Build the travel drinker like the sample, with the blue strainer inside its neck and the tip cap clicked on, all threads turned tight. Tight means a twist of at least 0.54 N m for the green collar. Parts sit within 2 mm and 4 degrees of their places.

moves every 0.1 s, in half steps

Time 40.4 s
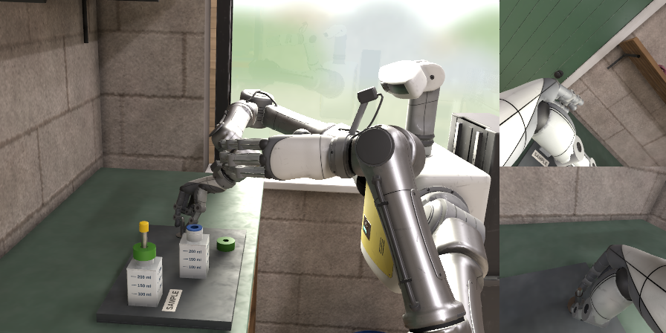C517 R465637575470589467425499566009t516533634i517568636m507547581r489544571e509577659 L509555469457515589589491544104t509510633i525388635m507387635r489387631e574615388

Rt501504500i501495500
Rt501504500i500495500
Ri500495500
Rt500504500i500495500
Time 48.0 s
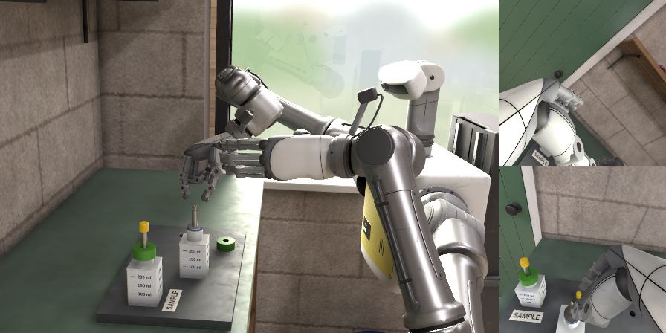C517 R477600529487589457404500529019t515527635i516577637m506547586r489544571e497557628 L509555468457514589589491544104t509510633i525388635m507387635r489387631e574615388

Rt494465500i505534501m497538551r500500501
Rt495467497i507529498m500560543
Ri507519497m502550521
Rm503532504
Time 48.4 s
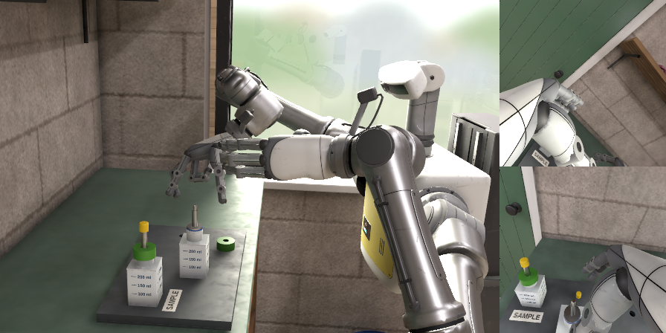C517 R477600529487589457404500529100t509491633i524611635m506603635r489544572e497557628 L509555468457514589589491544104t509510633i525388635m507387635r489387631e574615388

Rm501513499
Rm500507500
R505500506502496499500t501505501i501497501m500493500
R508504514506490501500t501509501i500493501m500488500
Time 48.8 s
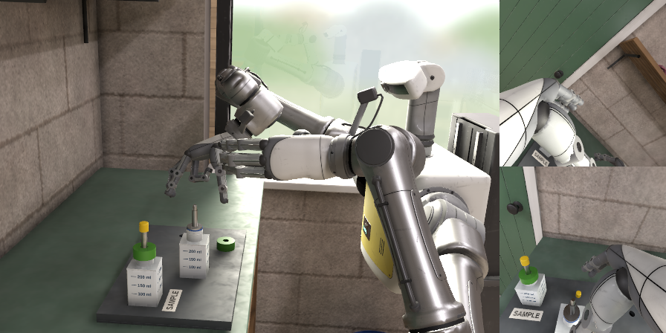C517 R478600529488590458404500527101t509493634i526611635m507608635r489544572e497557629 L509555468457514589589491544104t509510633i525388635m507387635r489387631e574615388

R513512526507484502500t502511501i500490501m500488500
R518518536511476504500t502511500i500490500m500491500
R522524544515470503500t502509500i500491499m500491500
R523528543517468502500t502509500i500491499m500489500
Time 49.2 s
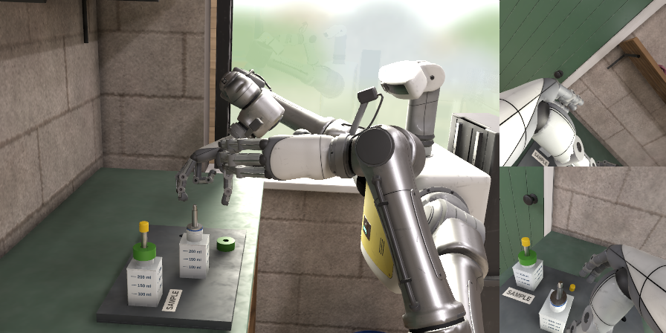C517 R482605537493593465400496508074t511506634i525597636m507595635r489544572e500559638 L509555469458514589589491544104t509510633i525388635m507387635r489387631e574615388

R522528541515468503500t502510500i500491500m500489500
R522530541515468503500t501509500i500490500m500495500
R522532541517468502500t500503500i500495500m500497500
R521534540517468502500t500503500i500496500
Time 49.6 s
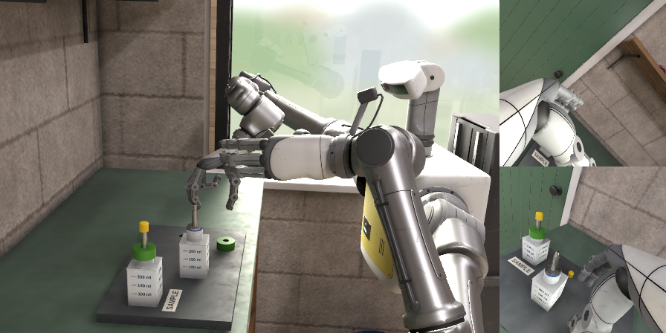C517 R486612546498597476402494484057t513514634i525588635m507587635r489544572e505563648 L509555468457514589589491544104t509510633i525388635m507387635r489387631e574615388

R521536537514468502500t500503500i500499500m500497500r500500499
R520536535514468502500t501513499i500494500m500492499r500500497
R519540534517468502500t500501500i500499500m501500500r500499500
R518542532517468502500m500502500r500500501
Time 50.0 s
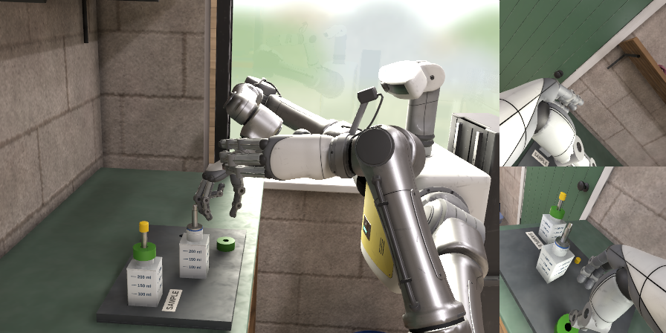C517 R491621554501599488409496460047t514521634i525584635m507583635r489543570e510568657 L509555469458514589589491544104t509510633i525388635m507387635r489387631e574615388

R515544526515468503500t499494500e516514523
R513546523515468503500
R510542515514474502500
R507532509508480501500
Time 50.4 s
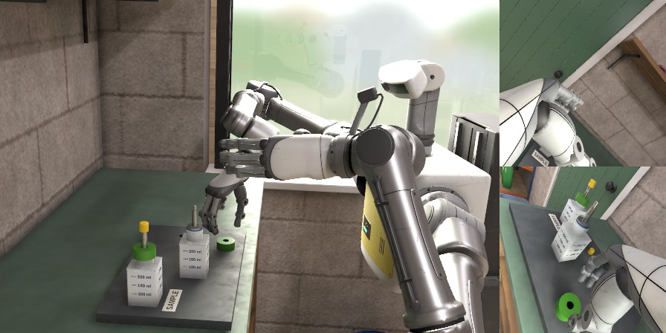C517 R493630558500600498420499441053t513516634i525586635m507586635r489544572e513571661 L509555469457515589589491544104t509510633i525388635m507387635r489387631e574615388

R504518505506488501500
R502506503
hold
hold
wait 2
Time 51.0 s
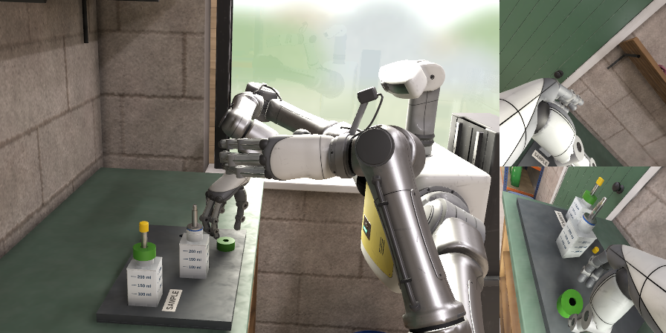C517 R493632558500600500422500438053t513516634i525586635m507586635r489544572e512572661 L509555468457514589589491544104t509510633i525388635m507387635r489387631e574615388

R502498499
hold
hold
hold
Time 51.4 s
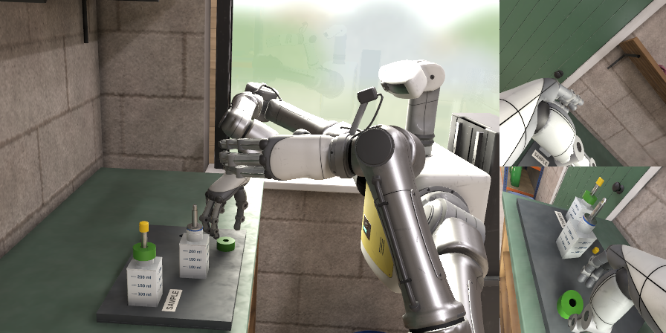C517 R493632558500600500422500438053t513516634i525586635m507586635r489544572e512572661 L509555468457514589589491544104t509510633i525388635m507387635r489387631e574615388

R501510504
R501522504
R501526504
R501524502
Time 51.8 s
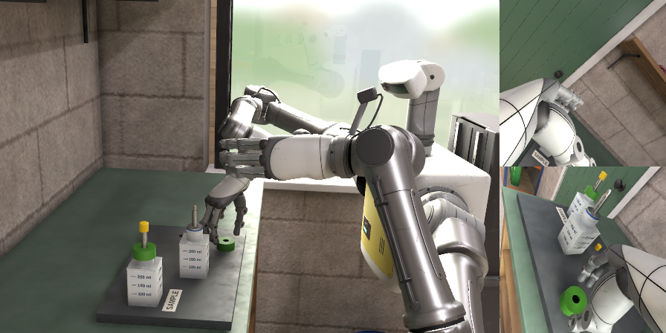C517 R493637558500600500422500438053t513516634i525586635m507586635r489544572e512574661 L509555468457515589589491544104t509510633i525388635m507387635r489387631e574615388

R503522500
R503518500
R501510502
hold
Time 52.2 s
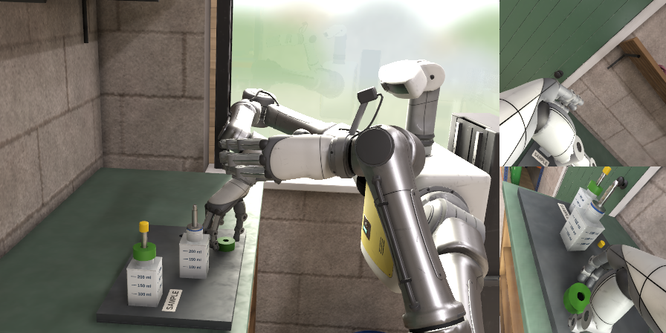C517 R493640558500600500422500438053t513516634i525586635m507586635r489544572e511577661 L509555468457515589589491544104t509510633i525388635m507387635r489387631e574615388

hold
Rt500503500i500498500m500498500
Rt501506500i500495500m500495500
hold
Rt501504500i500495500m500495500
Rt501504500i500495500m500495500
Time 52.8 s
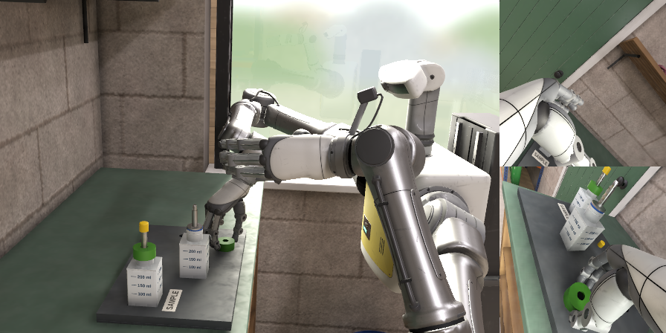C517 R493640558500600500422500438043t514521634i525581636m507581635r489544572e511577661 L509555468457515589589491544104t509510633i525388635m507387635r489387631e574615388

Ri500495500m500495500
Rt500499500i500495500m500495500
Rt500508499i500496499m500497499r500500499
Rt502525493i499489497m500490496r500500497
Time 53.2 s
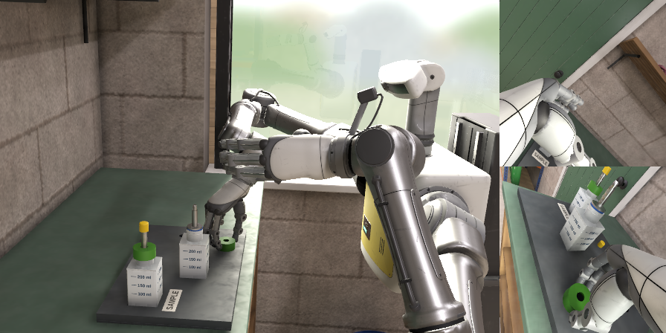C517 R493640558500600500422500438039t514522634i526577635m507576635r489544571e511577661 L509555468457514589589491544104t509510633i525388635m507387635r489387631e574615388

Rt505541486i498483495m499484494
Rt505543483i498480494m499482492r500500497
Rt505542483i497478493m499480492r500500497
Rt504541484i497477493m500479492r500500497
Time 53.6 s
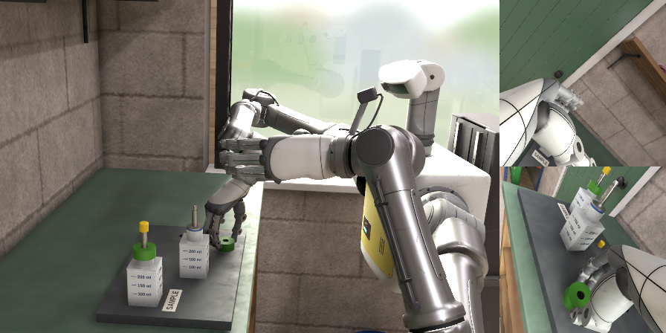C517 R493640558500600500422500438035t514525634i525577635m506576635r489544567e511577661 L509555468457514589589491544104t509510633i525388635m507387635r489387631e574615388

Rt504541484r500500497
Rt504541483r500501497
R503496500t504542483r500501497
R503478500498500501500t504542483r500501497
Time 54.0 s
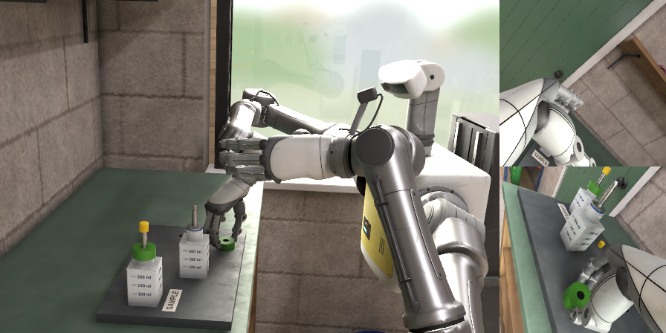C517 R493639558500600500422500438035t514525634i525577635m506576635r489545563e511577661 L509555469457515589589491544104t509510633i525388635m507387635r489387631e574615388

R500454497t504541483r500501497
R497426490501504502500t504541483
R491404479500508500500t504541483r500501498
R484398464500508500500t504541483r500501499e483446460
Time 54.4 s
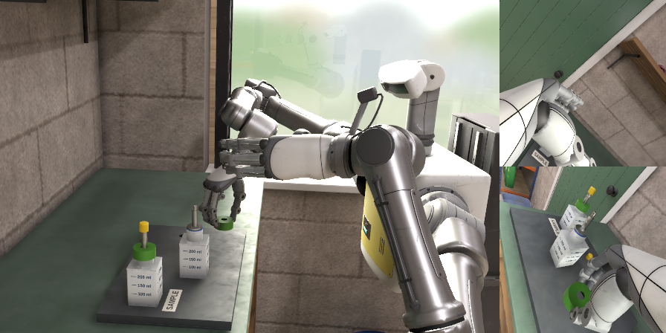C517 R491622555500600500419500441035t514525634i525577635m506576635r489546560e511569658 L509555469457514589589491544104t509510633i525388635m507387635r489387631e574615388

R480402452500508500500t504541483
R475406443500508500500t504541483
R472414438500508500500t504541483
R468422431498508501500t504541483
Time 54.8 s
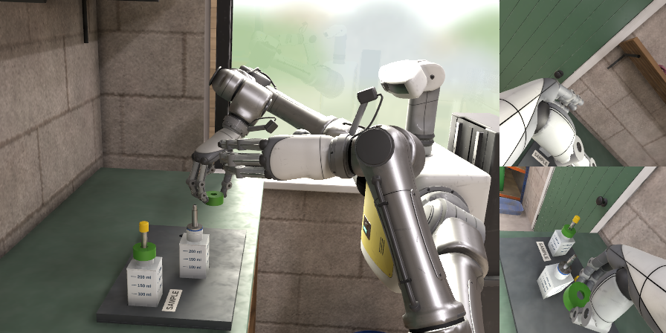C517 R485603542500600500416500446035t514525634i525577635m506576635r489546560e505559645 L509555468457515589589491544104t509510633i525388635m507387635r489387631e574615388

R466430428498508501500t504541483
R468452431500508503500t504541483
R473476440500506503500t504541483
R483510462t504541483
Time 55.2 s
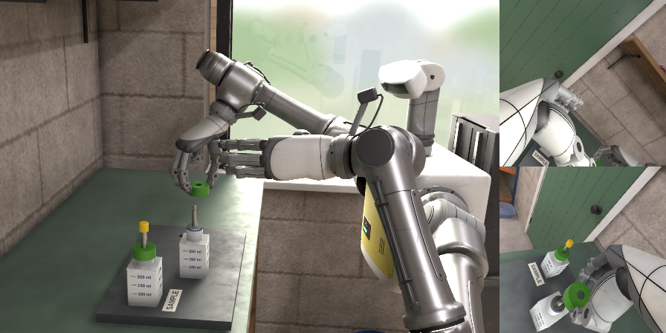C517 R478595527500600500413500450035t514525634i525577635m506576635r489546560e499553628 L509555468457514589589491544104t509510633i525388635m507387635r489387631e574615388

R492536483498502501500t504541483
R498544497t503541483
R501540502t503541483e494514499
R502522503t503541483
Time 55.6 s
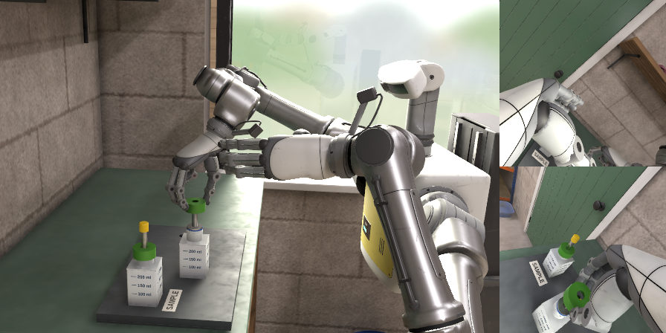C517 R477604526500600500413500451035t514525634i525577635m506576635r489546560e496556626 L509555469457515589589491544104t509510633i525388635m507387635r489387631e574615388

R502506503t503541483
Rt503541483
Rt503541483
Rt503541483
Rt503541483
R501500502t503541483
R500504503500502500500t503541483
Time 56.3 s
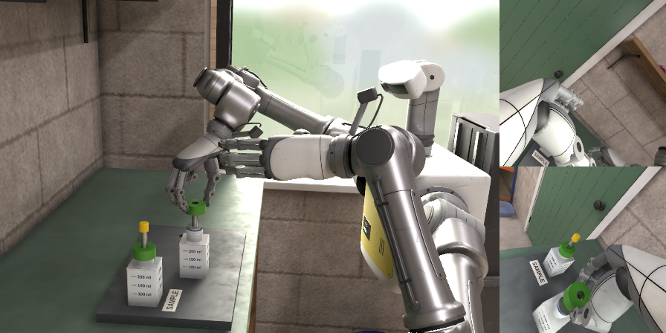C517 R477604526499600500413499451035t514525634i525577635m506576635r489546560e496557626 L509555468457514589589491544104t509510633i525388635m507387635r489387631e574615388

R500508503t503541483
R501510504t503541483
R501510504t503541483
R501508504t503541483
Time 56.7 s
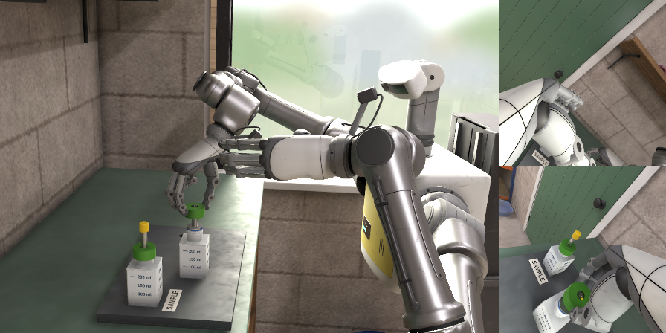C517 R477606526499600500413499451035t514525634i525577635m506576635r489546560e496558626 L509555468457514589589491544104t509510633i525388635m507387635r489387631e574615388

R501508502t503541483
R501508502t503541483
R501510502t503541483
R502510503t503541483
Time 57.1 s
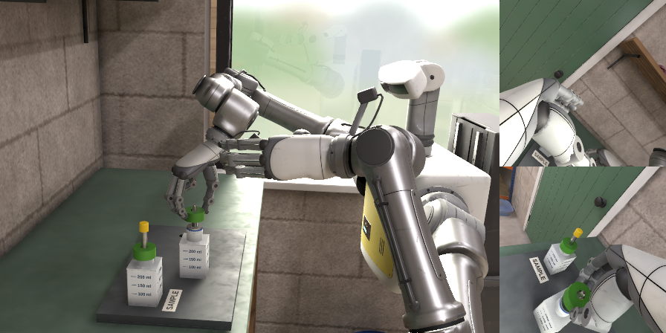C517 R476609526500600500413500451035t514525634i525577635m506576635r489546560e496559626 L509555468457514589589491544104t509510633i525388635m507387635r489387631e574615388

R502508503t503541483
R502508503t502541483
R502510503t502541483
R502510503t502541483
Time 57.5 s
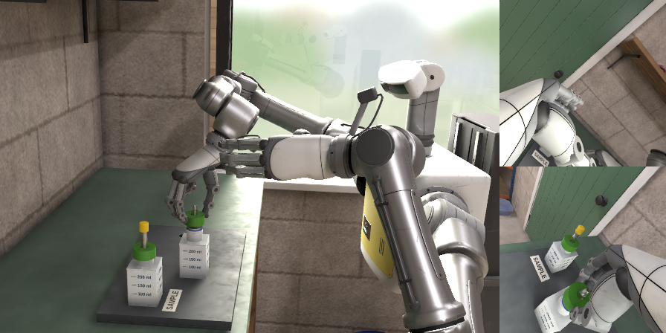C517 R477611526499600500413499451035t514525634i525577635m506576635r489546560e495560626 L509555468457514589589491544104t509510633i525388635m507387635r489387631e574615388

R502508503t502541483
R501508502t502541483
R501508502t502541483
R501510502t502541483
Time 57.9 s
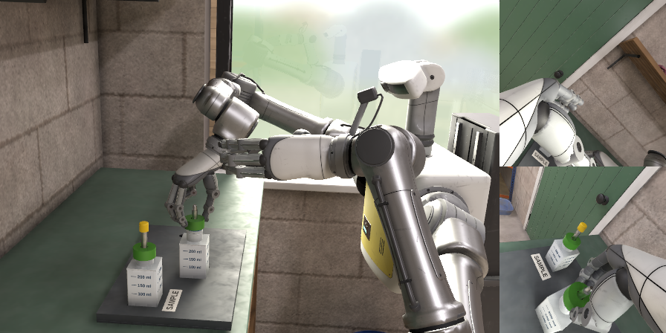C517 R477613526500600500413500451035t514525634i525577635m506576635r489546560e495561626 L509555468457514589589491544104t509510633i525388635m507387635r489387631e574615388

R502510503t502541483
R501498502t502541484
R501498502t502541484i498477493
Rt502541484
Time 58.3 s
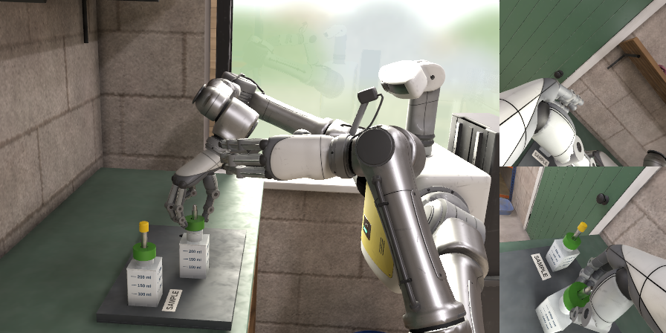C517 R477613526500600500413500451035t514525633i525577635m507576635r489546560e495561626 L509555468457514589589491544104t509510633i525388635m507387635r489387631e574615388

Rt502541484
Rt502541484
Rt502541484
Rt502541484
R502496503t502541484
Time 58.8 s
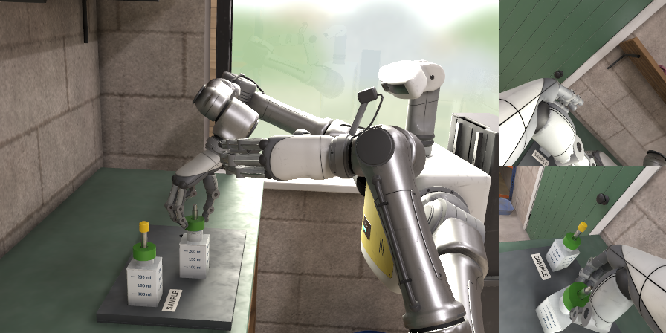C517 R477613526500600500413500451035t514525634i526577635m507576635r489546560e495561626 L509555468457514589589491544104t509510633i525388635m507387635r489387631e574615388

R502492503t502541484
R502490503500500500500t502541484m499480492
Rt502541484
Rt502541484
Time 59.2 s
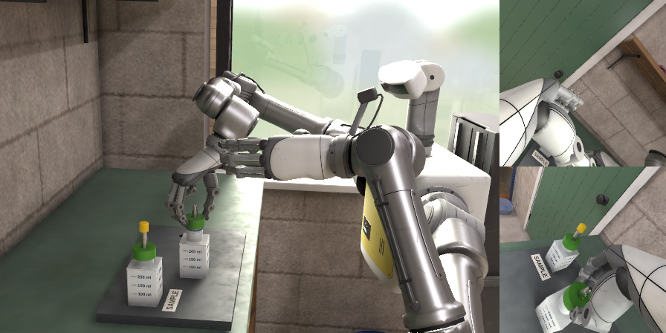C517 R477612526500600500413500451035t514525634i526577635m506576635r489546560e495560626 L509555468457514589589491544104t509510633i525388635m507387635r489387631e574615388

Rt502541484
Rt502541484
R501502502t502541484
R501506502t502541484
R502508503t502541484
R502508503t502541484
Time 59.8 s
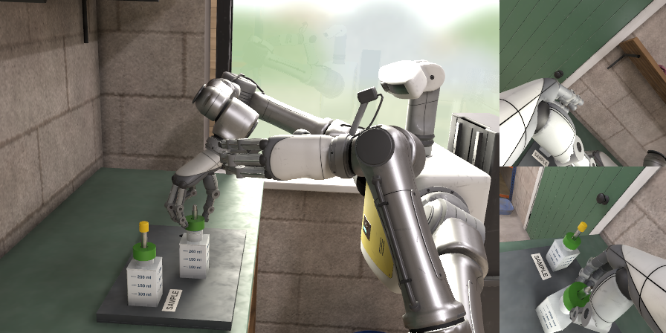C517 R477613526500600500413500451035t514525634i526577635m506576635r489546560e495561626 L509555468457514589589491544104t509510633i525388635m507387635r489387631e574615388

R502510503t502541484
R501498502t502541484
Rt502541484
Rt502541484
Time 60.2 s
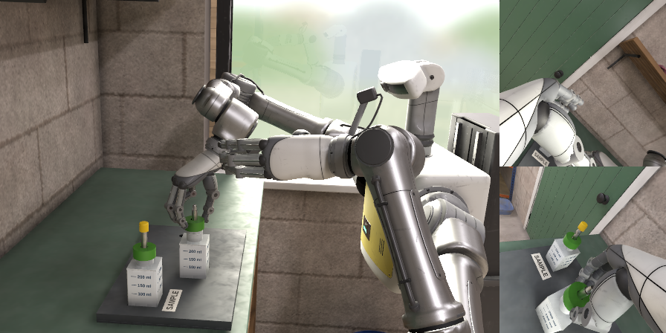C517 R477613526500600500413500451035t514525634i526577635m506576635r489546560e495561626 L509555468457514589589491544104t509510633i525388635m507387635r489387631e574615388

Rt502541484
Rt502541484
Rt502541484
Rt502541484
R502494503t502541484
R502490503t502541484
